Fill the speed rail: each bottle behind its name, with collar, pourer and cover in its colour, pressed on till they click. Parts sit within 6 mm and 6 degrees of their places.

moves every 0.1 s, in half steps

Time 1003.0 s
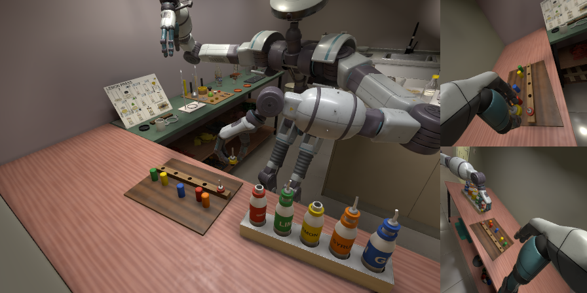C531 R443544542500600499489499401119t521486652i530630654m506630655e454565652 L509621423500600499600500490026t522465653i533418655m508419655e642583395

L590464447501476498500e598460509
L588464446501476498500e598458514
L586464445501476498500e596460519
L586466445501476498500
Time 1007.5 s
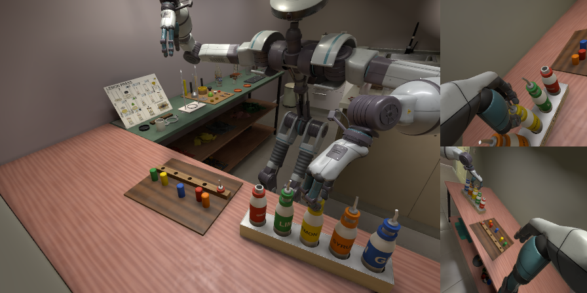C531 R443544542500600499489499401119t521486652i530630654m506630655e454565651 L562617363502600496584500554024t522464653i535419654m510420654e692565411

hold
hold
L502502496
L505502494503500499500
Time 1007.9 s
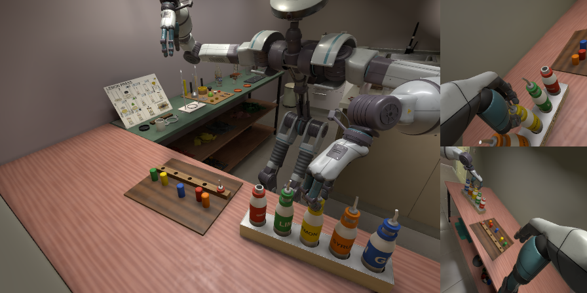C531 R443544542500600499489499401119t521486652i530630654m506630655e454565652 L562617363502600496584500554024t522464653i535419654m510420654e692565411

L504506496
L503508499
hold
hold
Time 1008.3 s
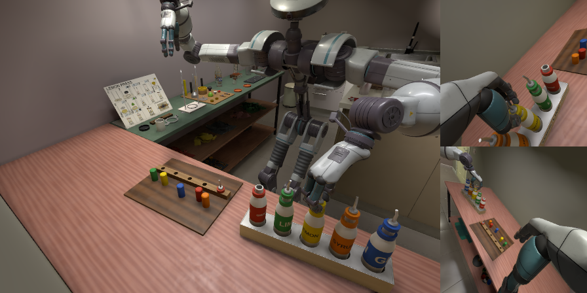C531 R443544542500600499489499401119t521486652i530630654m506630655e454565652 L563618363503600497584499554024t522464653i535419654m510420654e693565412

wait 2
L500502500t503472490i497514496m499514495
Lt501490498i499505499m499505499
Lt500501500i500499500m500499500
hold
Li500499500
Lt500500499i500499500m500499500
Lt500502500i500497500m500497500
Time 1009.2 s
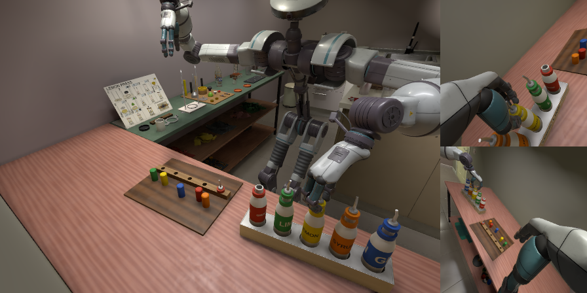C531 R443544542500600499489499401119t521486652i530630654m506630655e454565652 L562618363503600497584499554028t522466653i535417655m509418654e693565412

Lt500507500i500493500m500493500
Lt500509501i499492500m500490500
Lt500506500i499495500m500493500
Li499499500m500498500
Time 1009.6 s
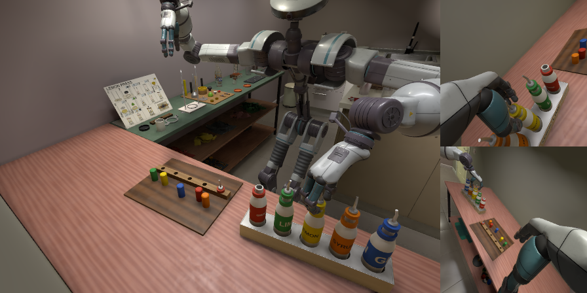C531 R443544542500600499489499401119t521486652i530630654m506630655e454565652 L563618363503600497584499554044t522474653i534409655m509409654e693565412

hold
L500496500
L500476500t500500501
L500448500
